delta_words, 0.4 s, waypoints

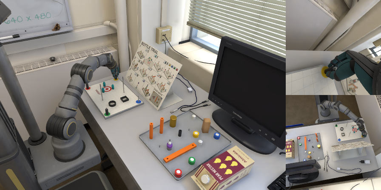R -201 763 1260, 0 100 0, 37 0 93, 11, tips 12 26 105, 20 49 105, 5 51 105. Base. Camera 1541, -1 60 80, 100 1 0

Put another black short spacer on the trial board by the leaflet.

R up 1 open 12t500495500i500508500m500507500 B500500500
